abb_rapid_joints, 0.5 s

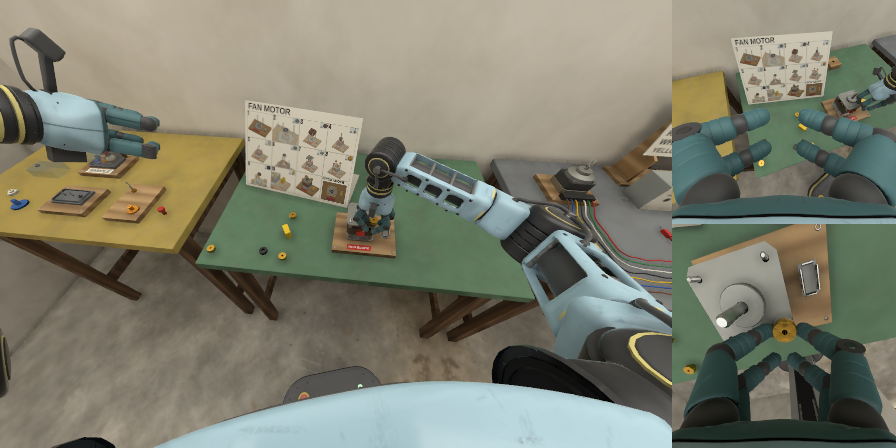R joints 58 40 -63 97 -113 98 -10, 487 -178 939, 0 0 -100, -51 -86 0, 22, tips 18 -18 131, 19 20 131, -19 11 129, -19 -11 129. L joints 44 48 -5 120 -107 88 -85, 523 225 1237, 67 -47 -57, -58 -82 0, 24, tips 19 20 109, 19 -20 109, -19 -20 109, -19 20 109. Torso joints 750. Base. Camera 128 -12 1442, 60 -11 -79, -17 -99 0
T_ROB_R: MoveAbsJ [58.1,39.8,-62.6,97.1,-113.4,98.2,-9.6], vmax, fine, tool0;
T_ROB_R: g_MoveTo 21.9;
T_ROB_R: Set_thumb [18.2,-18.2,131.0];
T_ROB_R: Set_index [18.6,19.9,131.4];
T_ROB_R: Set_middle [-18.6,11.2,129.0];
T_ROB_R: Set_ring [-18.6,-11.0,129.1];
T_ROB_L: MoveAbsJ [43.8,48.4,-4.9,119.8,-106.5,87.8,-84.7], vmax, fine, tool0;
T_ROB_L: g_MoveTo 23.9;
T_ROB_L: Set_thumb [18.6,20.2,109.0];
T_ROB_L: Set_index [18.6,-19.9,109.2];
T_ROB_L: Set_middle [-18.6,-20.4,108.9];
T_ROB_L: Set_ring [-18.6,20.5,108.8];
Set_torso [749.5];
Set_base [0.0,0.0,0.0];

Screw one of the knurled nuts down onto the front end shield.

T_ROB_R: MoveAbsJ [62.5,44.6,-68.4,97.9,-109.2,94.0,-76.1], vmax, fine, tool0;
T_ROB_R: g_MoveTo 29.2;
T_ROB_R: Set_thumb [18.1,-22.7,131.0];
T_ROB_R: Set_index [18.6,22.5,131.4];
T_ROB_R: Set_middle [-18.6,18.8,130.0];
T_ROB_R: Set_ring [-18.6,-19.1,130.1];
T_ROB_L: Set_thumb [18.6,20.4,108.9];
T_ROB_L: Set_index [18.6,-20.0,109.1];
T_ROB_L: Set_middle [-18.6,-20.1,108.7];
T_ROB_L: Set_ring [-18.6,20.5,108.7];
Set_base [0.2,-0.1,0.0];
